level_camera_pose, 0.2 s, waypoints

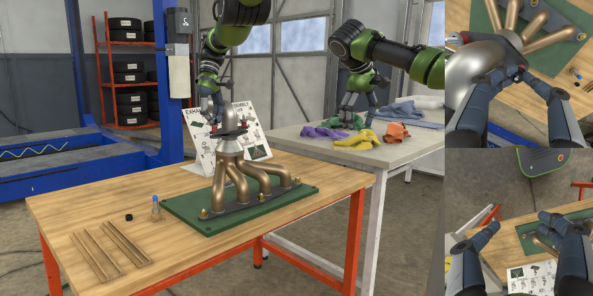R 383 171 921, 0 100 0, -88 0 -47, 62, tips 0 -40 145, 12 39 146, -12 39 147. L -30 177 1050, 12 98 17, -52 21 -83, 9, tips 0 13 145, 12 -10 147, -12 -16 146. Base. Camera 453, 0 25 97, 100 1 0
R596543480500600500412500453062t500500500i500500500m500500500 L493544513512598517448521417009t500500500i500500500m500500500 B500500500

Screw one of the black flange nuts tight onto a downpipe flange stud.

R596543480500600500412499453063 L492544514517598506408518466000t500485494i500514494m500511496 B499500500
